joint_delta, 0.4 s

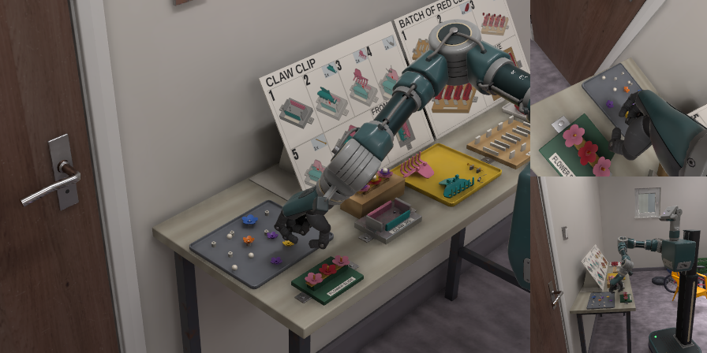R joints 98 22 -112 109 55 -69 92, 518 38 50, -6 -4 -100, 99 10 -6, 12, tips 17 28 107, 17 66 108, 6 44 74, -10 40 66, -21 39 59. Torso joints 623. Camera -207 1178 1056, 49 -69 -53, -82 -57 -2

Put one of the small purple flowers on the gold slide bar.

R484521486395574737158501t500500499i500499500m500500500r500500500l500500500 T501
